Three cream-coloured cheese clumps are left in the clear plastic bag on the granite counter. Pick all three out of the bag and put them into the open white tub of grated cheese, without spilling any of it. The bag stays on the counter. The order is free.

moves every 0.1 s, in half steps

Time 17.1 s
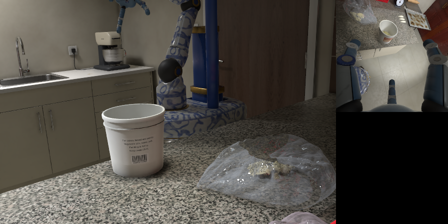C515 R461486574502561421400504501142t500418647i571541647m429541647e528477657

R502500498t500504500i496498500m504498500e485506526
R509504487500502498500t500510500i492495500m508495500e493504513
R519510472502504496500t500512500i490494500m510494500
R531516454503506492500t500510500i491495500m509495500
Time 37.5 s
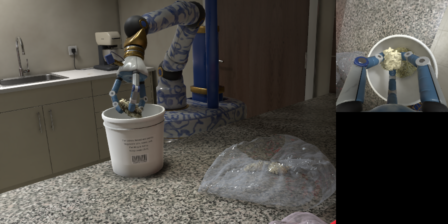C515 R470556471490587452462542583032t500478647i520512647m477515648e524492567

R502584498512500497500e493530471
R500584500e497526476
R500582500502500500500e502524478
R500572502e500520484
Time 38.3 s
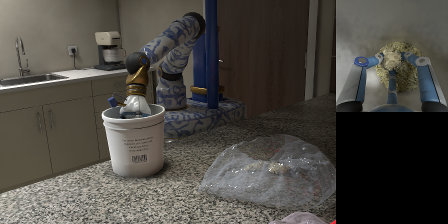C515 R470583471492590457462537585032t500478648i520512647m477515648e523500559

R500502500
hold
hold
hold
Rt500498499i502501500m500499499
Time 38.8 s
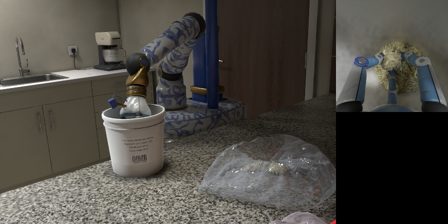C515 R470583471492590457462537585033t500478648i520512647m477515648e523501559

Rt500491499i507504500m495501499
Rt500487499i510506500m492503499
Rt500489500i509505500
hold
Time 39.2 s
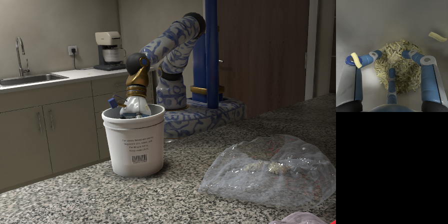C515 R470583471492590457462537585053t500465647i530517647m470517647e523501559

Rt500498500
hold
hold
hold
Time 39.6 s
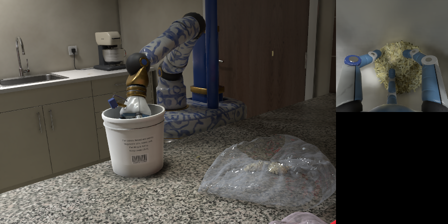C515 R470583471492590457462537585056t500464647i531518647m469518647e523500559

hold
hold
hold
hold
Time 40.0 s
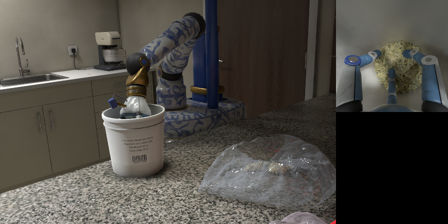C515 R470583471492590457462537585056t500464647i531518647m469518647e523501559

hold
hold
hold
hold
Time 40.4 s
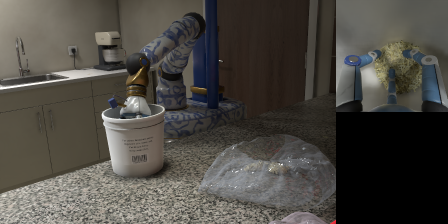C515 R470583471492590457462537585056t500464647i531518647m469518647e523501559

hold
hold
hold
hold
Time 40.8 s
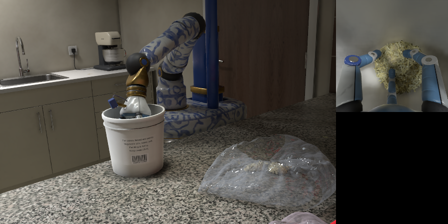C515 R470583471492590457462537585056t500464647i531518647m469518647e523501559

hold
hold
hold
hold
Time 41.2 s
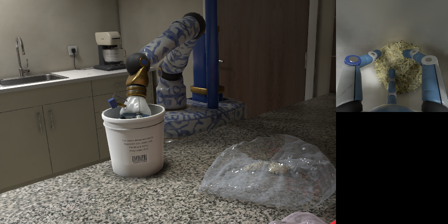C515 R470583471492590457462537585056t500464647i531518647m469518647e523501559

hold
hold
hold
hold
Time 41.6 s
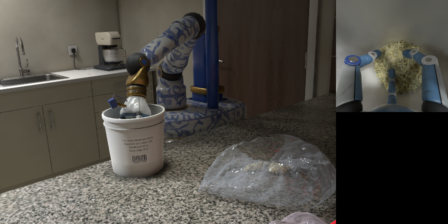C515 R470583471492590457462537585056t500464647i531518647m469518647e523501559

hold
hold
hold
hold
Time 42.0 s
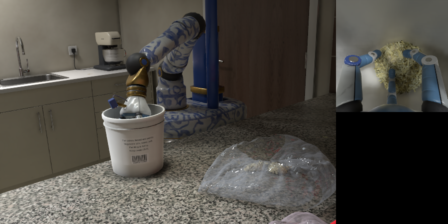C515 R470583471492590457462537585056t500464647i531518647m469518647e523501559

hold
hold
hold
hold
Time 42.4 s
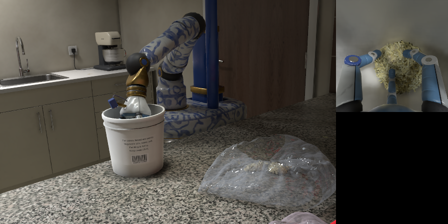C515 R470583471492590457462537585056t500464647i531518647m469518647e523501559

hold
hold
hold
hold
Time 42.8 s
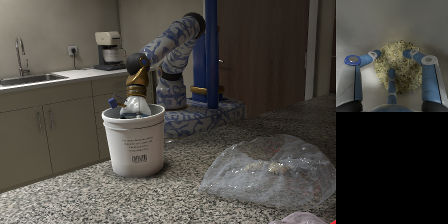C515 R470583471492590457462537585056t500464647i531518647m469518647e523501559

hold
hold
hold
hold
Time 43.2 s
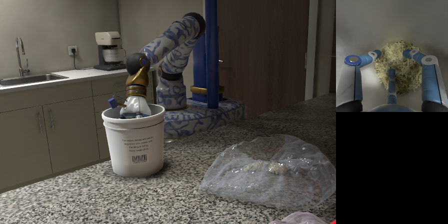C515 R470583471492590457462537585056t500464647i531518647m469518647e523501559

hold
hold
hold
hold
